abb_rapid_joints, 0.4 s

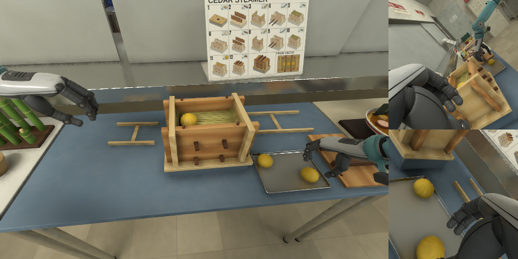R joints 114 99 -117 122 77 -43 6, 420 -410 70, 0 0 -100, 94 34 0, 50, tips 15 14 124, 24 79 125, 6 79 125. L joints 89 68 -65 101 134 -63 -52, 484 214 256, 7 -40 -91, -17 90 -40, 23, tips 15 -28 125, 24 -66 125, 6 -66 125. Torso joints 242. Base. Head -5 45. Camera 177 -8 499, 71 -7 -70, -9 -100 0
T_ROB_R: MoveAbsJ [113.9,99.3,-117.0,121.6,77.2,-42.8,5.7], vmax, fine, tool0;
T_ROB_R: g_MoveTo 50.1;
T_ROB_R: Set_thumb [15.3,14.3,124.3];
T_ROB_R: Set_index [23.8,79.4,125.2];
T_ROB_R: Set_middle [6.2,79.3,125.0];
T_ROB_L: MoveAbsJ [88.7,67.5,-64.9,101.4,133.9,-63.0,-52.1], vmax, fine, tool0;
T_ROB_L: g_MoveTo 22.6;
T_ROB_L: Set_thumb [14.7,-27.9,124.6];
T_ROB_L: Set_index [23.8,-65.6,125.4];
T_ROB_L: Set_middle [6.3,-65.5,125.3];
Set_torso [241.7];
Set_base [0.0,0.0,0.0];
Set_head [-5.4,44.6];

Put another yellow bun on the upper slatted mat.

T_ROB_R: MoveAbsJ [112.9,98.8,-117.9,121.1,75.9,-40.8,6.4], vmax, fine, tool0;
T_ROB_R: g_MoveTo 49.8;
T_ROB_R: Set_thumb [15.4,14.1,124.3];
T_ROB_R: Set_index [23.8,79.6,125.2];
T_ROB_R: Set_middle [6.2,79.4,125.0];
T_ROB_L: g_MoveTo 22.7;
T_ROB_L: Set_thumb [14.9,-27.9,124.6];
T_ROB_L: Set_middle [6.3,-65.6,125.3];
Set_base [0.0,0.1,0.0];
Set_head [-5.5,44.6];
